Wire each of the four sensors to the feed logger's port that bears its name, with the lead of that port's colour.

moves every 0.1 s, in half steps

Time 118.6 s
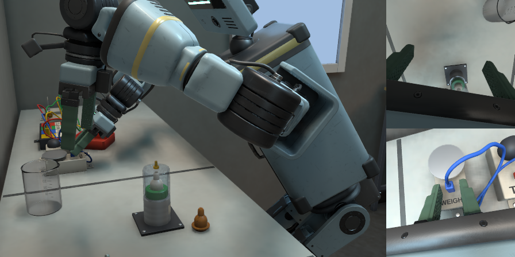C517 R417589495433571476465499594028e465540584 L449552411483598499498500600110e523533390

hold
R502500500
R508494502
R516484507
R527466512e503472512
R537452514e507458520
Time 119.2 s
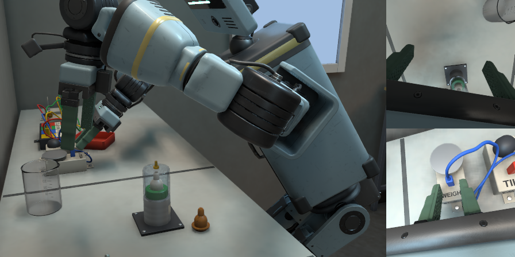C517 R422583496433570476465499594028e466537586 L449552411483599499498500600110e524533390

R539436514e509454519
R535428514500500500540
R531422514500500500540
R531426512500500500540
R535436514500500500540
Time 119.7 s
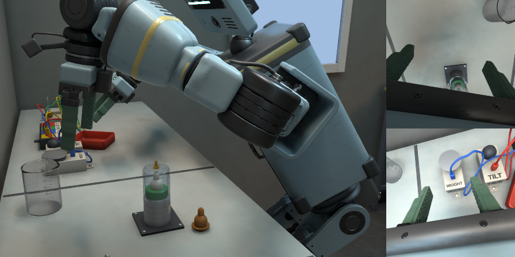C517 R431564500433570475464499593069e469524591 L449552411483599499498500600110e523534390

R539450514502500500540
R535466512502500500534
R526482509
R512494507
hold
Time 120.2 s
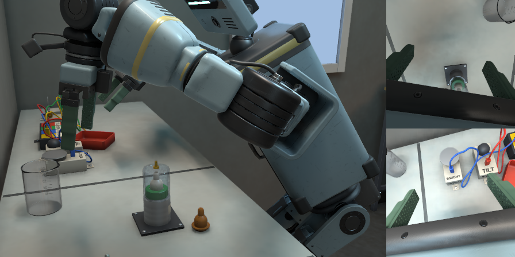C517 R438558503433570476464498593110e471519593 L449552411483599499498500600110e523534390

hold
hold
hold
hold
hold
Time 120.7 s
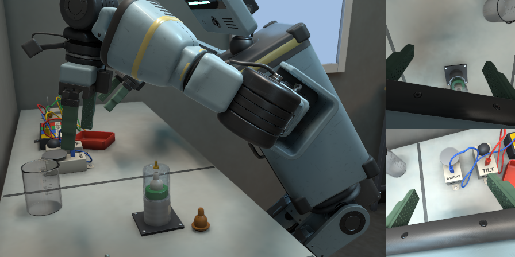C517 R438558502433570476464498593110e471519593 L449552411483599499498500600110e523534390

hold
hold
hold
hold
hold
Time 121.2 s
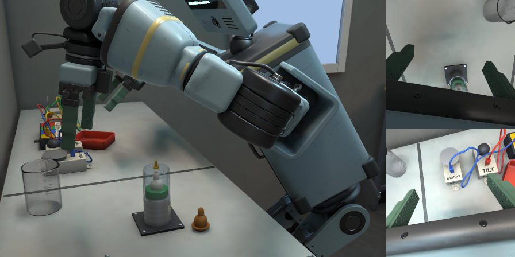C517 R438558502433570476464498593110e471519593 L449552411483599499498500600110e523534390

done
